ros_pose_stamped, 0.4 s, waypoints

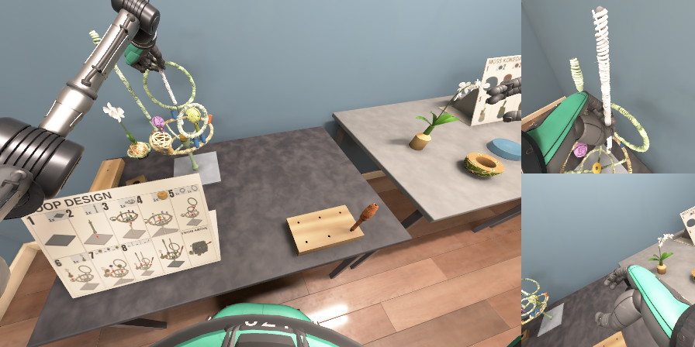R 408 -380 485, 29 79 -54, 94 -34 0, 53, tips 15 13 124, 24 81 125, 7 81 125, -10 40 66, -21 39 59. L 726 345 427, 58 -12 -80, -19 -98 0, 0, tips 15 -40 124, 23 -52 124, 5 -58 125, -10 -43 56, -22 -42 51. Base. Head 3 45. Camera 109 4 638, 66 3 -75, 4 -100 0
right_pose: {position: {x: 0.4078, y: -0.3803, z: 0.4855}, orientation: {x: -0.717, y: -0.503, z: -0.396, w: 0.275}}
right_gripper: {position: 0.0532}
right_thumb: {thumb_x: 0.0147, thumb_y: 0.0128, thumb_z: 0.1243}
right_index: {index_x: 0.0238, index_y: 0.0806, index_z: 0.1252}
right_middle: {middle_x: 0.0068, middle_y: 0.0814, middle_z: 0.1250}
right_ring: {ring_x: -0.0095, ring_y: 0.0399, ring_z: 0.0658}
right_little: {little_x: -0.0211, little_y: 0.0388, little_z: 0.0591}
left_pose: {position: {x: 0.7260, y: 0.3450, z: 0.4273}, orientation: {x: 0.945, y: -0.092, z: 0.311, w: 0.032}}
left_gripper: {position: 0.0004}
left_thumb: {thumb_x: 0.0148, thumb_y: -0.0396, thumb_z: 0.1238}
left_index: {index_x: 0.0228, index_y: -0.0517, index_z: 0.1242}
left_middle: {middle_x: 0.0050, middle_y: -0.0583, middle_z: 0.1249}
left_ring: {ring_x: -0.0098, ring_y: -0.0428, ring_z: 0.0561}
left_little: {little_x: -0.0220, little_y: -0.0419, little_z: 0.0512}
base: {forward: 0.0000, left: 0.0000, turn_left: 0.000}
head: {pan: 0.044, tilt: 0.784}

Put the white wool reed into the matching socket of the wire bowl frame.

right_pose: {position: {x: 0.4078, y: -0.3802, z: 0.4855}, orientation: {x: -0.717, y: -0.503, z: -0.396, w: 0.275}}
right_gripper: {position: 0.0533}
right_thumb: {thumb_x: 0.0148, thumb_y: 0.0128, thumb_z: 0.1243}
right_index: {index_x: 0.0238, index_y: 0.0807, index_z: 0.1252}
right_middle: {middle_x: 0.0068, middle_y: 0.0816, middle_z: 0.1251}
right_ring: {ring_x: -0.0096, ring_y: 0.0400, ring_z: 0.0658}
right_little: {little_x: -0.0209, little_y: 0.0387, little_z: 0.0591}
left_pose: {position: {x: 0.7312, y: 0.3449, z: 0.4179}, orientation: {x: 0.951, y: -0.095, z: 0.293, w: 0.013}}
left_gripper: {position: 0.0000}
left_thumb: {thumb_x: 0.0134, thumb_y: -0.0613, thumb_z: 0.1139}
left_index: {index_x: 0.0215, index_y: -0.0450, index_z: 0.1212}
left_middle: {middle_x: 0.0051, middle_y: -0.0439, middle_z: 0.1172}
left_ring: {ring_x: -0.0100, ring_y: -0.0423, ring_z: 0.0558}
left_little: {little_x: -0.0215, little_y: -0.0414, little_z: 0.0512}
head: {pan: 0.045, tilt: 0.782}
